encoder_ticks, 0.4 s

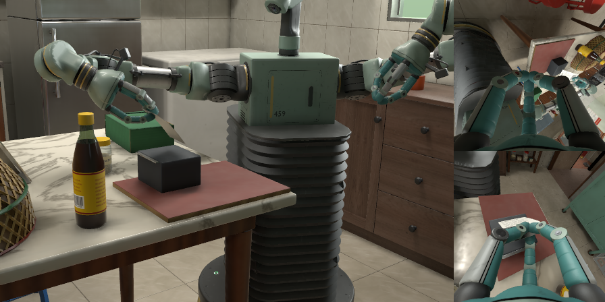R joints 125 80 -112 71 -68 122 160, 413 -441 193, 10 87 -48, 96 -21 -18, 0, tips 0 -6 147, 5 3 145, -8 6 145. L joints 117 43 -88 97 -75 89 2, 465 96 230, 0 -60 -80, 87 -40 30, 0, tips 0 7 146, 7 -4 147, -7 -5 147. Torso joints 137. Base. Camera 1652 -496 453, -94 18 -27, 18 98 2
3465,2953,771,2856,1276,3437,3864,0,0,-6,147,5,3,145,-8,6,145,3374,2542,1043,3154,1198,3066,2066,0,0,7,146,7,-4,147,-7,-5,147,137,0,0,2048

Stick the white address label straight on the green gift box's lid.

3491,2968,819,2956,1255,3339,3820,0,0,4,142,-5,-3,140,1,0,140,3374,2542,1043,3155,1198,3066,2066,0,0,3,145,2,-2,145,-2,-2,144,137,0,0,2048
